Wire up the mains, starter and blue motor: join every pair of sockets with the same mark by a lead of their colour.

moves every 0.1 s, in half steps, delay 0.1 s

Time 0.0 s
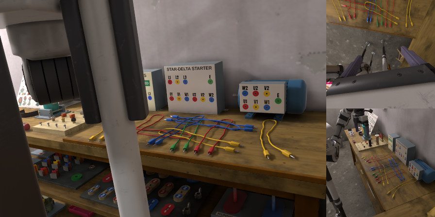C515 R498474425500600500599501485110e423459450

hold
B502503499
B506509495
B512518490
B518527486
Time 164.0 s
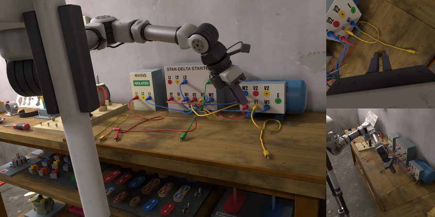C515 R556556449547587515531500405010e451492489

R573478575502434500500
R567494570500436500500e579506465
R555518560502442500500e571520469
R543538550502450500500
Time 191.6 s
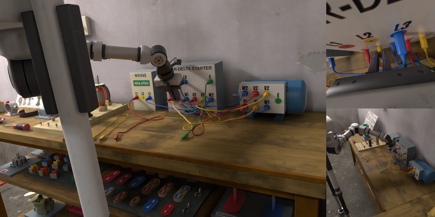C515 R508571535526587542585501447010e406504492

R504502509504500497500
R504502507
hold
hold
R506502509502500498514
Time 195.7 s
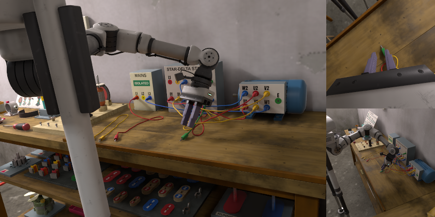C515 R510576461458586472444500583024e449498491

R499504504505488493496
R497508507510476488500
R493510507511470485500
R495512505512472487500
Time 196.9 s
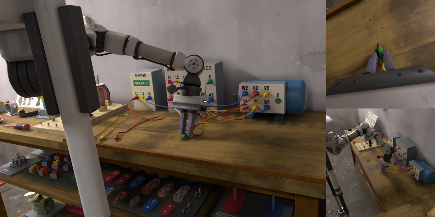C515 R509584463477594473424500565020e439498493

hold
R500500500500500500480
hold
hold
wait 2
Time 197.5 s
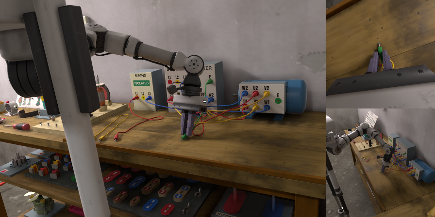C515 R509584463477594473424500565010e439498493

hold
R500490498498504502500
R500474498495510505500
R500462500491518508500
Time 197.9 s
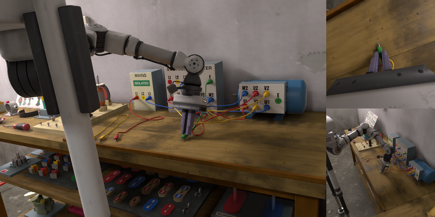C515 R509582462475593473426500568009e440497492

R500460500490524510500
R500464500488526513500
R500466500489528515500
R500476500490522512500
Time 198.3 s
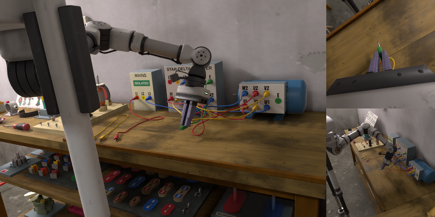C515 R509575462464589471437500578009e443496492

R500488500
hold
hold
R517494494500518500500
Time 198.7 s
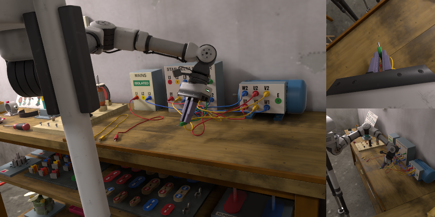C515 R509573462459586471443500582009e447496491

R536488488500536500500
R555484481500552500500
R563484479502558500500
R571486477502566500500
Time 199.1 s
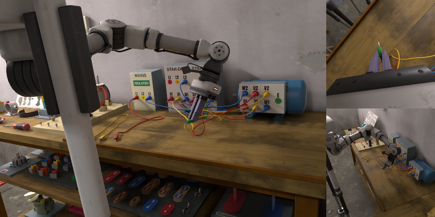C515 R517571460452586483467501595009e457496488

R573488477500568502500e594494450
R575488476500570502500e591476438
R577486478500570500500e581472436
R578484482500570498500
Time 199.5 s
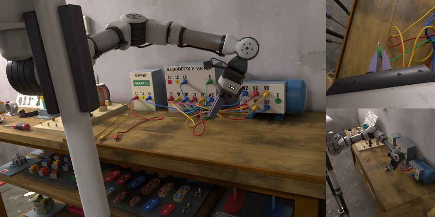C515 R532568456449586508515500599009e476495478

R577482488500570500500
R576478495500570500500
R577474498500570500500
R577470505500570498500
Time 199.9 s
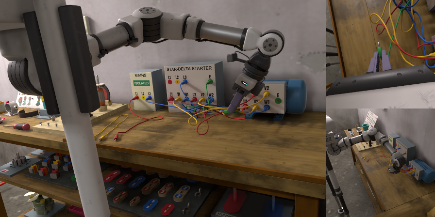C515 R549563454460586533565500576009e490492465

R575470509500572498500
R573466516500572498500
R573464520500570500500
R574470524500570498500e498492500
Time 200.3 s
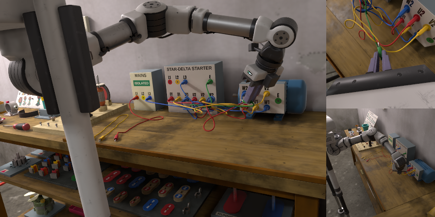C515 R562558456478585547591501542009e493489461

R575480526500570498500e493498507
R572500530500570498500
R567522529500570498500
R553542528500568498500
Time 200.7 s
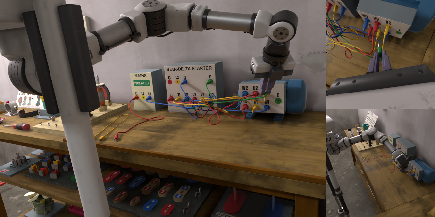C515 R577555461502585552600501494009e492489461

R535554523500564498500
R522554516500554498500
R512546510500542498500
R507526505500524498500
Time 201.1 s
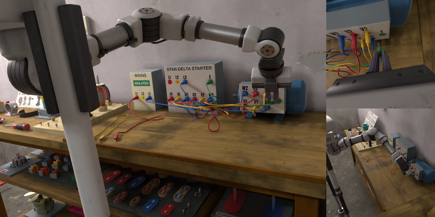C515 R583566466524585546589501454009e488493468

hold
hold
R500502500
R502500500500500500500
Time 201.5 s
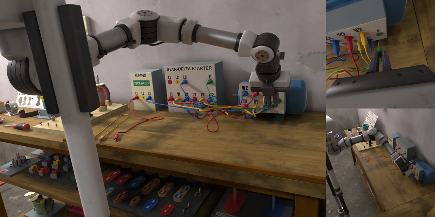C515 R584568466527585545585500448009e486494470

R511498504
R520494508
R521496512
R517496513
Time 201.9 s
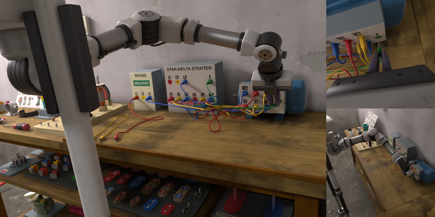C515 R586567467527585545585500447009e487495469

R511498512
R508500509
R508500509
R508500511
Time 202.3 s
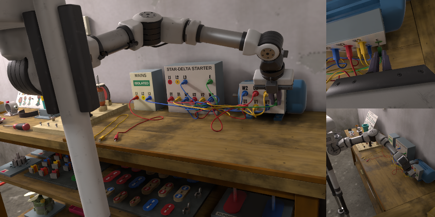C515 R588567469527585544585500447009e488495468

R509500514500500500500
R510500518
R512500520
R513502524502500498500
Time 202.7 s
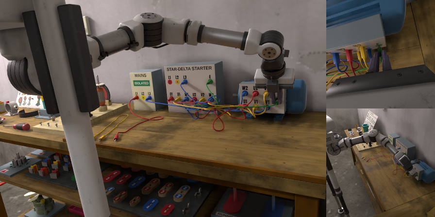C515 R590567471527586544585500447009e489496468

R515504525504500497500
R515504525
R516504527
R515504525
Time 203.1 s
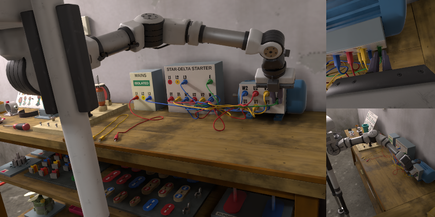C515 R590567472526586544585501447009e489497467

R510502518
R506502511
R504502509501500496500
hold
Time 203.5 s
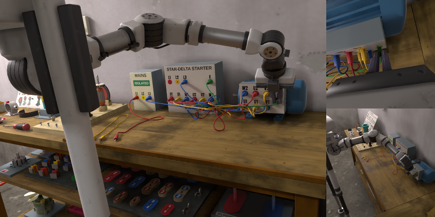C515 R590567472527586544585501447009e489497468

hold
R506502509502500498514
hold
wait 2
R504502509
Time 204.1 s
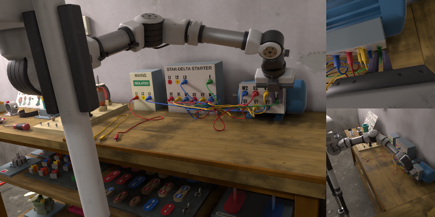C515 R591567473527586544585500447024e489497468

hold
R496496499502496500500
R490482490500484500500
R481466479500470500500
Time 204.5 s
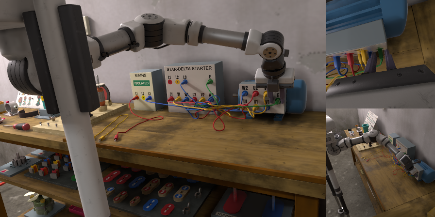C515 R591567473527585545586500449023e489497468

R467454476500456500500
R452454475500446500500
R438460478500436500500
R429466482500432500500
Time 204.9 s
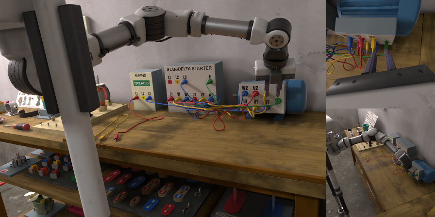C515 R581557468508585552599500485023e491491463

R420476488498430500500
R415482493498430500500
R410490498498430500500
R408494498500430500500
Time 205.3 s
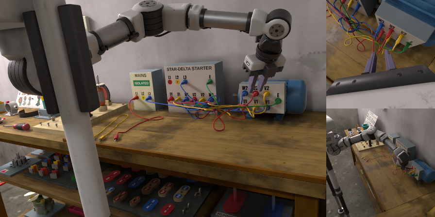C515 R564553466484586549594499533023e489488465

R403498504500430502500
R401502506498430502500
R398506509498430500500
R396510509498430500500
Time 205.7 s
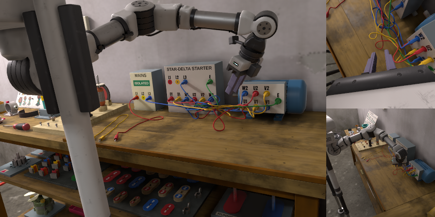C515 R547553467465586537572500569023e484487469

R394514512498430500500
R395516513498428500500
R393518514500428500500
R391520516500430500500
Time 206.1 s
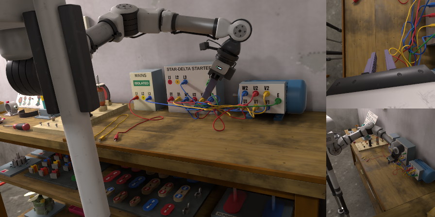C515 R523556470451586513525499597023e466487481

R391520516498430500500e396492540
R391520516498430500500
R393522514498430500500
R393522514500430500500
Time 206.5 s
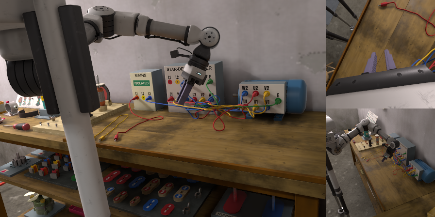C515 R504559472450586491482500598023e449485487

R395522513500430500500
R395524513500432500500
R395526513500432500500e357520499
R395528513500432500500e352526487
